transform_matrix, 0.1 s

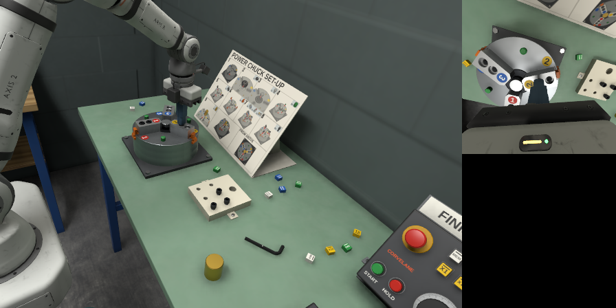R 576 158 998, 1 1 -100, 27 -96 0, 0. Base. Camera 146 -556 1474, 55 60 -58, 79 -61 12
matrix: 0.962 0.273 0.012 0.576 0.273 -0.962 0.007 0.158 0.014 -0.004 -1.000 0.998; gripper: 0.000
base: 0.000 0.000 0.000

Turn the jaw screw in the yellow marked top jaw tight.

matrix: 0.978 -0.211 0.006 0.575 -0.211 -0.978 0.002 0.156 0.005 -0.003 -1.000 0.988
